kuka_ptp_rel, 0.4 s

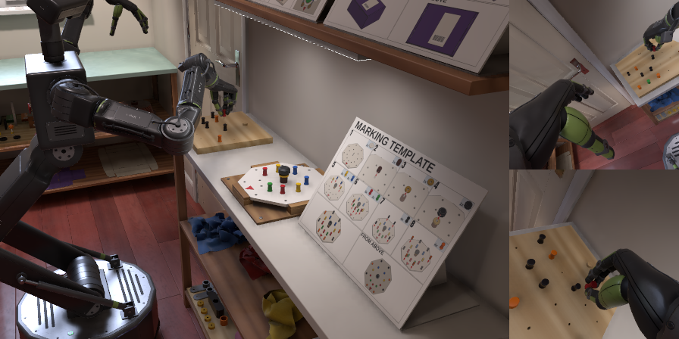R joints 71 34 -53 105 54 -85 33, 541 -97 97, 8 2 -100, 91 41 8, 5, tips 15 36 124, 24 56 125, 6 55 125, -10 40 58, -21 40 53. L joints 147 51 -79 119 114 -106 73, 288 177 343, 0 0 -100, -100 0 0, 96, tips 15 12 123, 21 -106 124, 4 -106 125, -13 -107 122, -28 -104 102. Torso joints 326. Base. Camera -25 -1737 685, 35 84 -42, 92 -38 0

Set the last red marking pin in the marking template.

R: PTP_REL {A1 -4.17, A2 13.04, A3 5.68, A4 5.05, A5 2.73, A6 0.10, A7 0.47}
R: GRIP(0.0)
R: SET_ring({ring_x 0.1, ring_y 0.8, ring_z -1.4})
L: PTP_REL {A1 -0.06, A2 0.01, A3 -0.03, A4 -0.03, A5 -0.06, A6 0.03, A7 -0.06}
